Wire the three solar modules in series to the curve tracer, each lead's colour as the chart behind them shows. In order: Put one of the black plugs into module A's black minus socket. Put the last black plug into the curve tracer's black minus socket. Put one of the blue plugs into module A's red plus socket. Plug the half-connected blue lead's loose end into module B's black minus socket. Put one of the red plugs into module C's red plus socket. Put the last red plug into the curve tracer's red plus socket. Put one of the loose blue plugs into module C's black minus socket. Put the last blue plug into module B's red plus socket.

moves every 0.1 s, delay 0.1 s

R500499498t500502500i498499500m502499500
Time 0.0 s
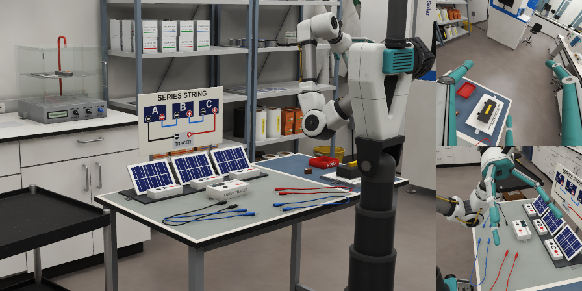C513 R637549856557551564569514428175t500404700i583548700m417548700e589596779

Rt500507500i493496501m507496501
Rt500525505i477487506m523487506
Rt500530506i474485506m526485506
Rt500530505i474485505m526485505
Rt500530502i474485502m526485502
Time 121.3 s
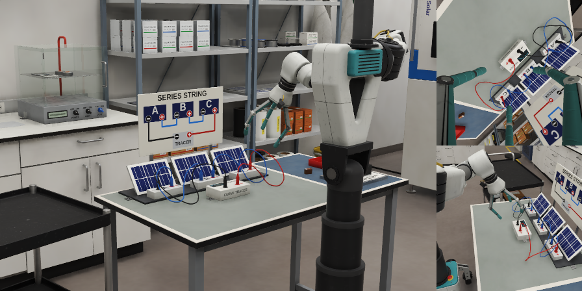C513 R542611804464589528427454550119t500435700i557533699m443533699e654529807

hold
hold
hold
hold
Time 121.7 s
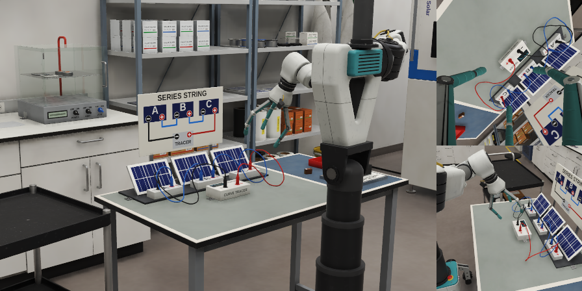C513 R542611804464589528427454550119t500435700i557533699m443533699e654529807

done
